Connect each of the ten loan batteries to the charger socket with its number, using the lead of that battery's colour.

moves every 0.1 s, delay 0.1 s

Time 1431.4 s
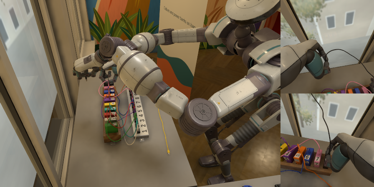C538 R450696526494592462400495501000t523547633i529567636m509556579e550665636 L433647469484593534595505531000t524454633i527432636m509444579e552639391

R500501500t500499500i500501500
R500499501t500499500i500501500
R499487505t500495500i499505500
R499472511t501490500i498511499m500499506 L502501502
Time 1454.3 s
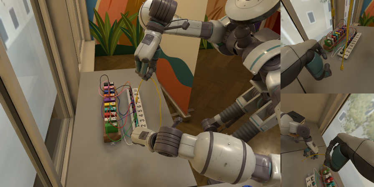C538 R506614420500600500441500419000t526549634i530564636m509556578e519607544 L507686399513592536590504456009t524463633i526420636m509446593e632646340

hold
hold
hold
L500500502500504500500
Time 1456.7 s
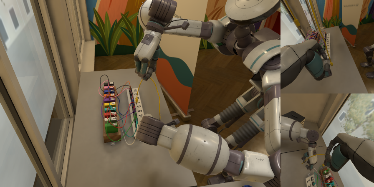C538 R506614420500600500441500419000t526549634i530564636m509556578e519607544 L516685411527594519543505410009t524463633i526420636m509446593e615653345

L512500498
L515500497
L514500497
L508500498
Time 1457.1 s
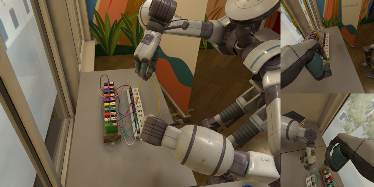C538 R506614420500600500441500419000t526549634i530564636m509556578e519607544 L521686410527594518543505410009t524463633i526420636m509446593e620652344

hold
L500500500
hold
hold
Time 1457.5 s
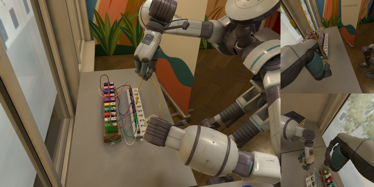C538 R506614420500600500441500419000t526549634i530564636m509556578e519607544 L522686410527594519543505410009t524463633i526420636m509446593e621652343

hold
L499500504
L498500507
L497499508
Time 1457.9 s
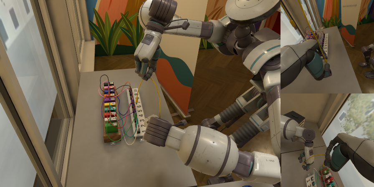C538 R506614420500600500441500419000t526549634i530564636m509556578e519607544 L522685411527594519543505410009t524463633i526420636m509446593e620652344

L497499507
hold
hold
L500500500
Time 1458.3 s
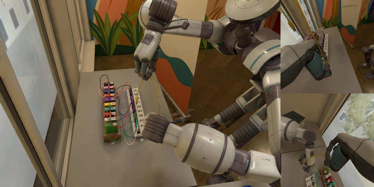C538 R506614420500600500441500419000t526549634i530564636m509556578e519607544 L521685413527594518543505410009t524463633i526420636m509446593e619653344

hold
Li500502500
L499500500t500497501i501505500
L498500499
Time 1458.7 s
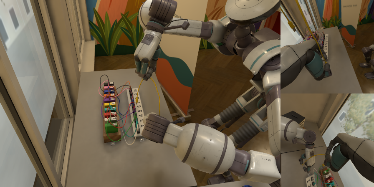C538 R506614420500600500441500419000t526549634i530564636m509556578e519607544 L521685413527594519543505410008t524462633i526422636m509446593e619653344

Lt500496500i501505500
Li500505500
Lt500497500i500505500
Lt500497500i501505500
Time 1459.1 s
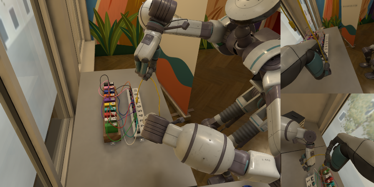C538 R506614420500600500441500419000t526549634i530564636m509556578e519607544 L520685413527594519543505410001t524458633i527429636m509446593e619653344

Lt500496500i501505500
Lt500496500i501505500
Lt500496500
Lt501493496i501508495m500500498
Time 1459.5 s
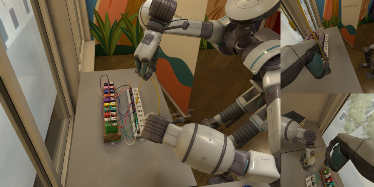C538 R506614420500600500441500419000t526549634i530564636m509556578e519607544 L520685413527594519543505410000t524455634i528433636m509446593e619653344

Lt502484490i503515489m500500496
Lt504477485i505521484
Lm500500496
Lt504476486i505522485m500500496
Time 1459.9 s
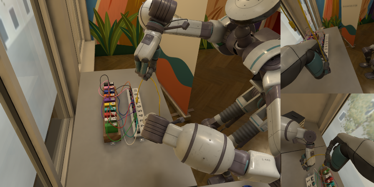C538 R506614420500600500441500419000t526549634i530564636m509556578e519607544 L520685413527594519543505410000t524454633i528434635m509446589e619653344

Lm500500496
Lm500500496
hold
Li505522484m500500496
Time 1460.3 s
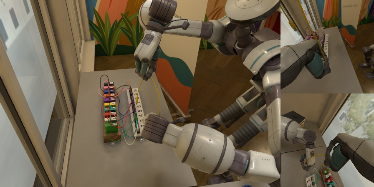C538 R506614420500600500441500419000t526549634i530564636m509556578e519607544 L520685413527594519543505410000t524454633i528434636m509446584e619653344

R500501501499501500500 L500497499499499500500
R499505508497505498500 L500486490498495500500
R497510516494509495500 L500474480497490501500m500499498e515482492
R496513522492512494500 L500464474497486502500e521477490
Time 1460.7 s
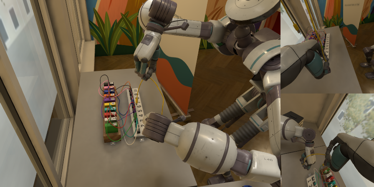C538 R505616422503600496435499424000t526549634i530564636m509556578e518610549 L520680408526595518550503413000t524454633i528434636m509446580e622649343

R496515524491514493500 L500460473496484502500e520477491
R496516524491514492500 L499458474496484502500e517479493
R496517524491514492500 L499458476496484502500
R496517522490514493500 L498458479495483501500
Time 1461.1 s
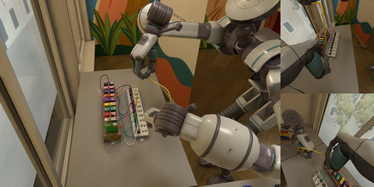C538 R504622432511597481421497439000t526549634i530564636m509556578e516621562 L520662397519597518568500427000t524454633i528434636m509445579e630640339

R497517520490513493500 L498458482495483501500
R497516516489512493500 L497458486495483502500
R498517510489512493500 L497458489496484502500
R499517504488511493500e503528517 L497458492496484502500
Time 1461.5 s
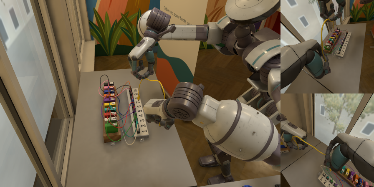C538 R503629438515592463410497456000t526549634i530564636m509556578e516633573 L518644391513598515584498446000t524454633i528434636m509445579e632635339

R500517498486510493500e504530514 L496459494495483502500e494486501
R501517492485509494500 L495458497495483502500e491485501
R502517487484507494500 L495457501495483501500
R503517481484506495500 L495458504495484501500
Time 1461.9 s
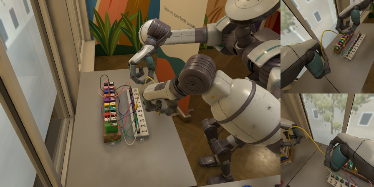C538 R504636434517580442405498468000t526549634i530564636m509556578e518647576 L516626389507599511595497469000t524454633i528434636m509445579e628629339

R502516477483506495500 L493458507495484502500
R504516475483506495500 L493459510495484502500
R504517475483506496500 L493459512495483502500
R504516475483505496500e514544487 L493459515495483502500
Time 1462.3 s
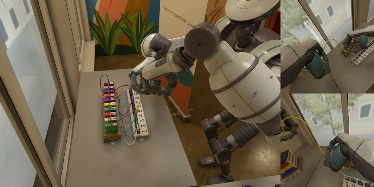C538 R505642423517562424403498477000t526549634i530564636m509556578e522665572 L513609393503600506600498494000t524454633i528434636m509445579e616624342

R504516476483505496500e516543486 L493460517495484501500
R503514480485505496500 L494466517496487501500
R503512484488504497500 L495474514497490501500
R501506490 L497486508498494501500
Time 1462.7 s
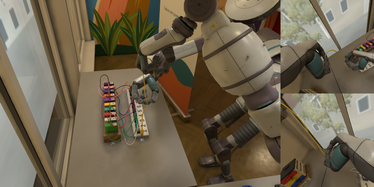C538 R506647414514544411401500484000t526549634i530564636m509556578e529681566 L510594399500600501599500514000t524454633i528434636m509445579e603615348

R501502495498501500500
hold
hold
Rt500511494 L500500500
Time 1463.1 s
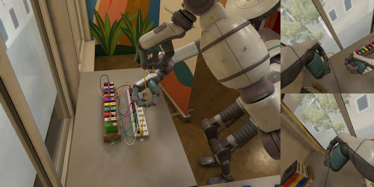C538 R506647413514542410401500485000t526549634i530564636m509556578e530683565 L510593399500600500599500516000t524454633i528434636m509445579e602614348

Rt500508495i500494495m500500502
Rt499499498i499504498m500499507
Rt499490499i498513499m500500510
Rt499488500i497515500m499501509
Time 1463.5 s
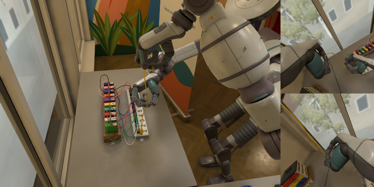C538 R506647413514542410401500485000t525547632i529569634m509555585e530683565 L510593400500600500599500516000t524454633i528434636m509445579e602614348

Rt499489501i497512501m499500507
Rt499495501i498505501m500499505
Ri499501500
hold
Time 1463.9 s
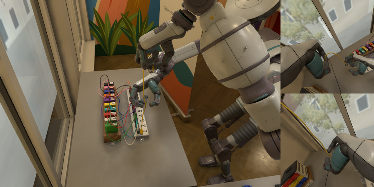C538 R506647413514542410401500485010t524537633i526580635m509554592e530683565 L510593400500600500599500516000t524454633i528434636m509445579e602614348

hold
R500500501
R498496511
R496490525e498493523
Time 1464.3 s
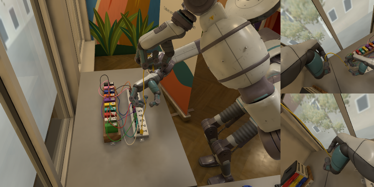C538 R506647415513542410401500485010t524536634i526580635m509554593e530683566 L510593399500600500599500516000t524454633i528434636m509445579e602614348

R494494533505499502500
R492506532511497503500
R492521520516496504500
R493530508518496505500e492478511
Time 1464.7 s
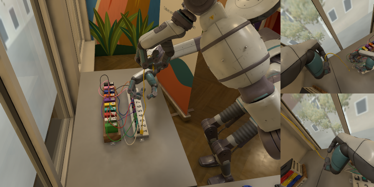C538 R503649427514554417402498482010t524536634i526580635m509554593e527676578 L510593400500600500599500515000t524454633i528434636m509445579e602614348

R495535500518496505500e492479502
R494536500519496505500
R494536501519496506500
R494536501519496506500
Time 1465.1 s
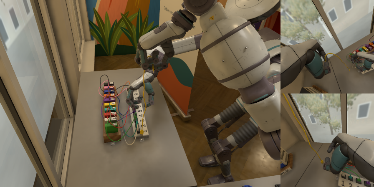C538 R501666428513575436403496475010t524536634i526580635m509554593e524668577 L510593399500600500599500516000t524454633i528434636m509445579e602614348

R495535500518496505500e493485490
R495534499517497505500e493485488
R496528499515497505500e495489489
R497523500512498504500e496491490
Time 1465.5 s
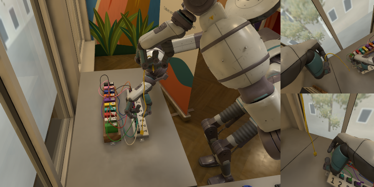C538 R499680429510589457405495469010t524536634i526580635m509554593e522663573 L510593399500600500599500516000t524454633i528434636m509445579e602614348

R498513501507499502500e498495493
Re499498497
R500500500501500500500
hold
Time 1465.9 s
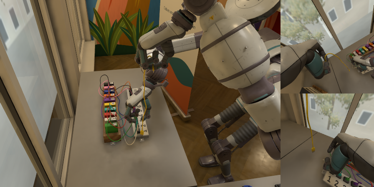C538 R498684430509592463405496468010t524536634i526580635m509554593e521662571 L510593400500600500599500516000t524454633i528434636m509445579e602614348

hold
R498499497500496500500 L498500499500503500500
R495498494500491500500 L496500498500508500500
R491498491500486500500 L494500498500512500500e502501499
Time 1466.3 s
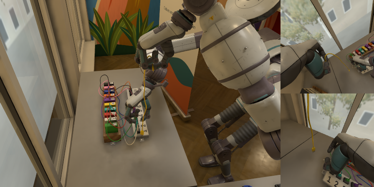C538 R498684428511593464408496462010t524536634i526580635m509554593e521661571 L509593399500600500599500510000t524454633i528434636m509445579e602615348

R489498489500483500500 L493501497500514500500
R490498488500482500500 L493500497500514500500
R490498489500483500500 L493501498500514500500
R491498491499486500500 L494500499500512500500
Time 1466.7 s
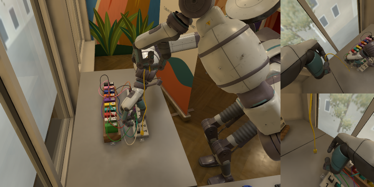C538 R494683424520593468420496440010t524536634i526580635m509554593e520658569 L507593398500600499599500490000t524454633i528434636m509445579e602616348

R493498492499489499500 L495500499501509500500
R496499495499493499500 L498499500501505500500
L500500500500502500500
hold
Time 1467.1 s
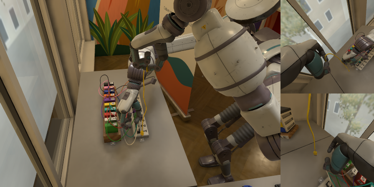C538 R492683421524592470427496431010t524536634i526580635m509554593e520657566 L505593398500600500598500481000t524454633i528434636m509445579e601616349

L500500500
hold
hold
hold
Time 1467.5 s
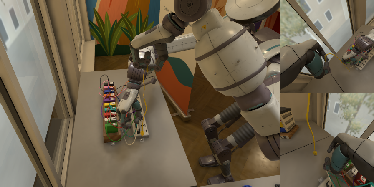C538 R492683421524592470427496431010t524536634i526580635m509554593e520657567 L505593398500600500598500481000t524454633i528434636m509445579e601616349

hold
hold
hold
hold
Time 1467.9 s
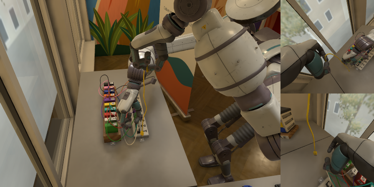C538 R492683421524592470427496432010t524536634i526580635m509554593e520657567 L505593398500600500598500481000t524454633i528434636m509445579e601616349

hold
hold
R507500491501499501500e498495493
R514500482502499502500
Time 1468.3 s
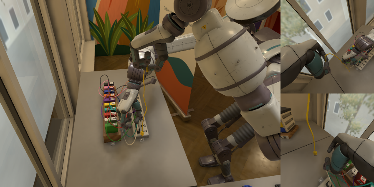C538 R493683420523592470428496431010t524536634i526580635m509554593e520657566 L505593398500600500598500481000t524454633i528434636m509445579e601616349

R519501478
R519501480501500502500
R516501485
R513500490
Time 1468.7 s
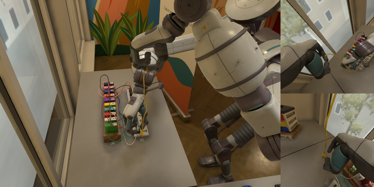C538 R500683412521594472428495431010t524536634i526580635m509554593e519656558 L505593398500600500598500481000t524454633i528434636m509445579e601616349

R507501496
hold
R500500500
hold
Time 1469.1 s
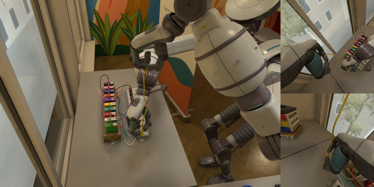C538 R502683411521594472428495431010t524536634i526580635m509554593e520657557 L505593398500600500598500481000t524454633i528434636m509445579e600616349

R500500499t500503499i500498500
R500501498t501506499i501495500
R500502497
Rt500503500i500495500
Ri500495500
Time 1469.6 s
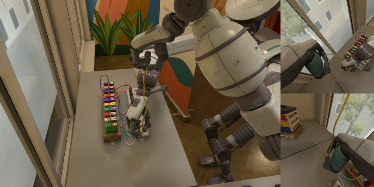C538 R502684410521594472428495431003t524542633i527576635m509554593e520657557 L505593398500600500598500481000t524454633i528434636m509445579e601616349

Rt500501500i501495500
R500500500t500502500i501495500
Rt500503500i501495500
Rt500504500i500495500
